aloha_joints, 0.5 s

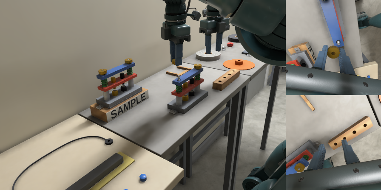R joints 113 48 -119 120 -82 73 91, 386 -190 151, 0 0 -100, -39 -92 0, 39. L joints 118 24 -117 111 -71 68 137, 392 65 181, 1 -1 -100, -86 51 -1, 27. Torso joints 442. Base. Camera -59 717 456, 61 -65 -45, -75 -66 -7
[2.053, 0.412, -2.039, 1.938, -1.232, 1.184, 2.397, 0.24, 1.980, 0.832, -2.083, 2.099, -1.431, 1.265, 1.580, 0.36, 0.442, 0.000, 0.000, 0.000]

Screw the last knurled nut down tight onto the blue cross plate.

[2.060, 0.434, -2.046, 1.997, -1.246, 1.172, 2.431, 0.00, 1.981, 0.832, -2.083, 2.100, -1.432, 1.266, 1.581, 0.36, 0.442, 0.000, 0.000, 0.000]
